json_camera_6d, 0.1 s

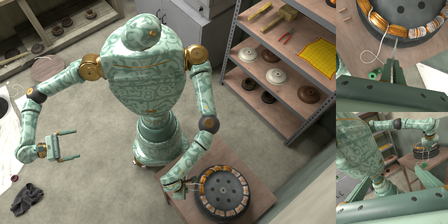R -428 146 1156, 95 -19 25, 27 90 -35, 110. L 86 380 1219, 36 42 83, -1 89 -45, 7. Base. Camera 1380, -5 -48 -88
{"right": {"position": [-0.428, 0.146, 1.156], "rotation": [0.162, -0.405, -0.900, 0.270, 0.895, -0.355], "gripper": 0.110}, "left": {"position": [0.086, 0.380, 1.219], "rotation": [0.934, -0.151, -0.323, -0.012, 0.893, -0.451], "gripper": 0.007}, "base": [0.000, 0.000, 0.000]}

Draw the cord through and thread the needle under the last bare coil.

{"right": {"position": [-0.428, 0.145, 1.156], "rotation": [0.162, -0.406, -0.900, 0.270, 0.895, -0.355], "gripper": 0.110}, "left": {"position": [0.103, 0.380, 1.219], "rotation": [0.934, -0.151, -0.324, -0.012, 0.893, -0.450], "gripper": 0.000}, "base": [0.000, 0.000, 0.000]}
